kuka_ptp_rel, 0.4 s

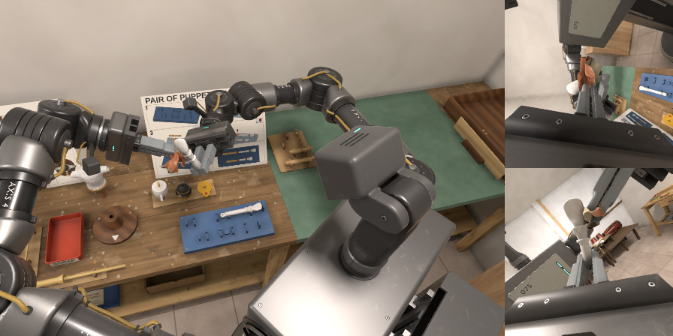R joints 83 32 -81 104 -4 52 -65, 414 21 450, -56 82 8, 72 54 -44, 14. L joints 110 28 -90 83 -45 82 -37, 456 56 503, -67 -65 -35, 32 16 -93, 2. Torso joints 739. Base. Camera 49 292 1047, 38 -47 -80, -73 -68 5

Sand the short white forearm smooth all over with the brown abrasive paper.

R: PTP_REL {A1 -0.01, A2 -0.03, A3 0.00, A4 -0.10, A5 0.00, A6 0.06, A7 0.00}
R: GRIP(0.0)
L: PTP_REL {A1 0.06, A2 -0.11, A3 -0.08, A4 -0.19, A5 0.05, A6 0.11, A7 0.01}
L: GRIP(0.0)
